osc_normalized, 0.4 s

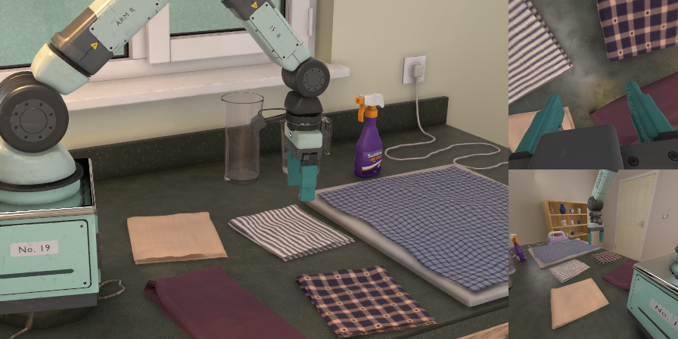R 498 39 185, 0 0 -100, 2 -100 0, 75. Camera 72 -1424 767, 21 92 -34, 98 -22 2

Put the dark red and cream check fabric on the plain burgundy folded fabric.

[0.290, -0.161, -0.459, -0.001, -0.005, 0.060, -0.60]
